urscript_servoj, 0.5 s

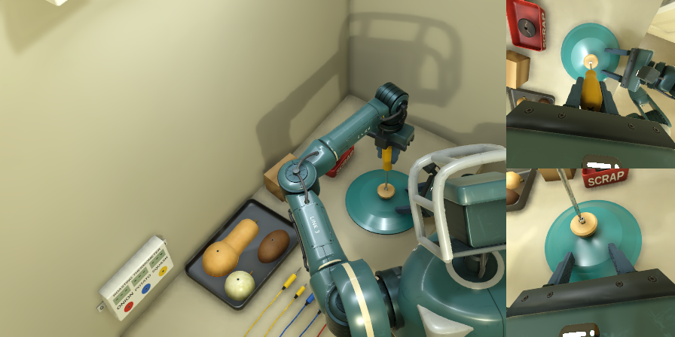R joints 23 38 -46 114 -139 51 4, 465 -70 37, 50 56 -66, 74 -67 -1, 64. L joints 93 6 -85 71 -88 96 -164, 500 -25 207, 0 0 -100, -76 -65 0, 27. Torso joints 450. Base. Camera -491 410 1552, 62 -6 -78, -23 -97 -11
servoj([0.4057, 0.6658, -0.8018, 1.9838, -2.4305, 0.8882, 0.0716]) # right
rq_move(107) # right
servoj([1.6258, 0.0973, -1.4874, 1.2393, -1.5430, 1.6707, -2.8629]) # left
rq_move(192) # left
set_torso([0.450])
set_base([0.000, 0.000, 0.0000])

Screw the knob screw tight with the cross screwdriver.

servoj([0.4071, 0.6612, -0.8078, 1.9715, -2.4273, 0.8925, 0.0688]) # right
servoj([1.6359, 0.0906, -1.4958, 1.2332, -1.5327, 1.6692, -1.7811]) # left
rq_move(255) # left
